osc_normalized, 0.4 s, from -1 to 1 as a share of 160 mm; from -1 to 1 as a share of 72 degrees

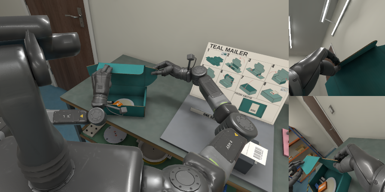R 651 -149 982, -18 94 -29, 97 21 9, 0, tips 13 39 124, 23 50 125, 3 52 125, -10 43 56, -22 42 51. L 578 49 1017, 100 2 -5, -5 0 -100, 0, tips 16 -42 124, 22 -55 125, 9 -55 125, -9 -40 59, -21 -40 54. Base. Camera -83 -154 1441, 76 5 -65, 8 -100 3

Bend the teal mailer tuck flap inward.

[0.000, 0.000, 0.000, 0.000, 0.000, 0.000, 1.00, 0.000, 0.000, 0.000, 0.000, 0.000, 0.000, 0.000, 0.000, 0.000, 0.000, 0.000, 0.000, 0.000, 0.000, 0.000, 0.002, -0.002, -0.002, 0.000, 0.000, 0.000, 1.00, 0.000, 0.000, 0.000, 0.000, 0.000, 0.000, 0.001, 0.007, -0.002, -0.003, -0.005, -0.009, -0.003, -0.008, -0.014, 0.000, 0.000, 0.000]
